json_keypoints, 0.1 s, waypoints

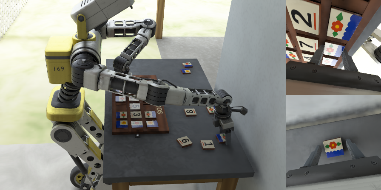R 653 -284 841, 23 1 -97, 6 -100 0, 70. L 201 85 854, 0 35 -94, -100 0 0, 50. Base. Camera 165 -1304 1740, 9 83 -55, 100 -9 4
{"right": {"points": [624.7, -285.2, 958.0, 650.0, -238.9, 841.2, 655.5, -328.7, 841.5]}, "left": {"points": [201.3, 43.1, 966.6, 166.3, 85.3, 854.3, 236.1, 85.4, 854.3]}, "base": [0.0, 0.0, 0.000]}

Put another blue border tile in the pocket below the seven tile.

{"right": {"points": [626.1, -285.5, 956.8, 650.6, -253.1, 839.8, 654.8, -313.8, 839.7]}, "left": {"points": [201.1, 43.7, 965.1, 162.4, 85.1, 852.4, 240.2, 85.8, 852.8]}, "base": [0.5, 0.0, 0.000]}
